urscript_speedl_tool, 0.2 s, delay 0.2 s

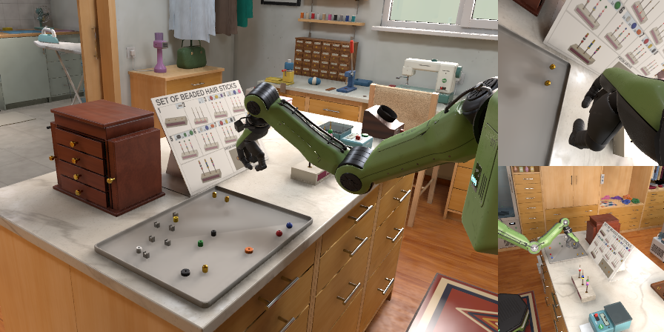R 37 448 1128, 33 94 -5, -53 23 82, 12, tips 18 27 107, 17 66 108, 7 43 74, -10 40 66. Base. Camera 551, 1 36 93, 100 -4 0

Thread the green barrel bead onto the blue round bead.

speedl(in_tool([0.232, -0.060, 0.018, -0.22, 0.10, -0.59]), a=5)
rq_move(223)
set_thumb([0.000, 0.000, 0.000])
set_index([0.000, 0.000, 0.000])
set_middle([0.000, 0.000, 0.000])
set_ring([0.000, 0.000, 0.000])
set_base([0.000, 0.000, 0.00])
